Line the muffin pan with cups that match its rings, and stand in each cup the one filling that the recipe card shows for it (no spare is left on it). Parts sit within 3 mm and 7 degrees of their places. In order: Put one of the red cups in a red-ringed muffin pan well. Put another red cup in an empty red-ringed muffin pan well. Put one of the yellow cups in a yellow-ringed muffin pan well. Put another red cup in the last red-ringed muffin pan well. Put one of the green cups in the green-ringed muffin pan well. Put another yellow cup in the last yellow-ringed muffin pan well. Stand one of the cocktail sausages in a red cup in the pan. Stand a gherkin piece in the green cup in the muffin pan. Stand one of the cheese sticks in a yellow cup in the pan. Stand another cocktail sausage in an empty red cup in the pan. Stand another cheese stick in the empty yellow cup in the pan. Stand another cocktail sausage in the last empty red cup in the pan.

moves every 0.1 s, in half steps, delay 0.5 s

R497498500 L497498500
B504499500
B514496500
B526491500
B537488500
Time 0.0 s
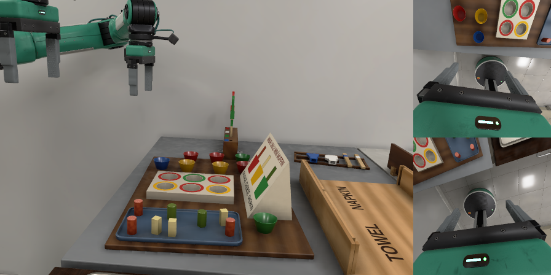C515 R422521413500600500482500402110e379481333 L455539507500600500483500401110e413496589

B543486500
B545486500
B542486500
B535489500
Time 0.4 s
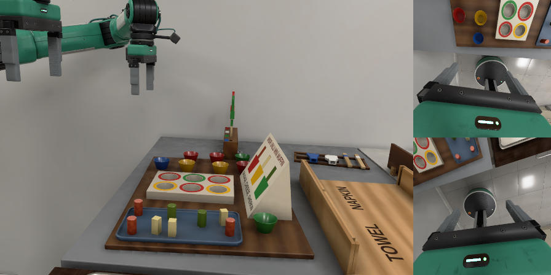C515 R424521412500600500482500402110e382481332 L457538506500600500483500401110e415496587

B524492500
B511496500
hold
hold
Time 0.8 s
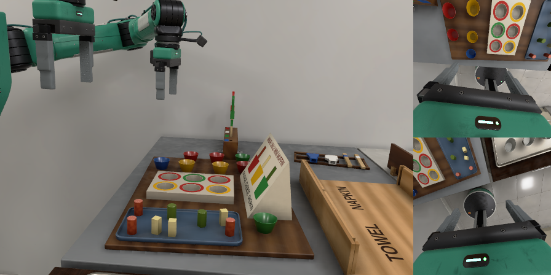C515 R443522402499600500482500402110e398481323 L476539496500600500483500401110e432496578

hold
hold
hold
R500500497
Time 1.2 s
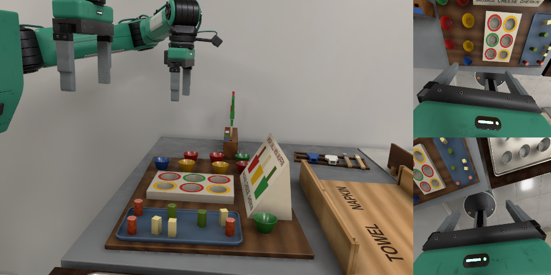C515 R451522397499600500482500402110e408481317 L484539491500600500483500401110e441496573

hold
hold
hold
R487488491 L501510514500498500460
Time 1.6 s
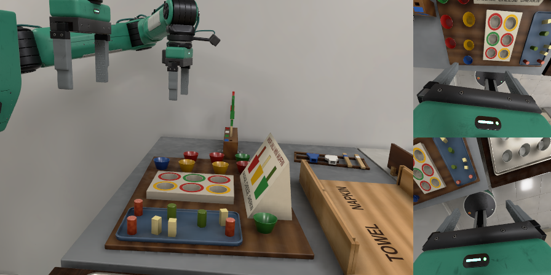C515 R450521398500600500482500402110e408481317 L483539492500600500483500401110e441496573

R473476479 L505526531500496500460
R457462471 L507540551500496500460
R448456466 L508550565500494500473
R455464472 L511558573500492500500
